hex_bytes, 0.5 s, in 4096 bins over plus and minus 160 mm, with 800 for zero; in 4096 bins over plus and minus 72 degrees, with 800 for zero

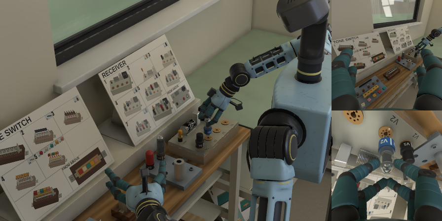R 121 1100 1759, -56 83 0, 0 0 -100, 21, tips 19 -18 130, 19 19 131, -19 5 126, -19 -5 126. L -88 820 1061, -23 7 97, 97 2 23, 112, tips 19 66 131, 19 -66 131, -19 -66 131, -19 66 131. Base. Camera 1241, -1 52 86, 100 2 0

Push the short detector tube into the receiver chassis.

80B7FD8007FE7FC802F1F8008008008008008008008008008008008008018027FC800800800000800800800800800800800800800800800800800800800
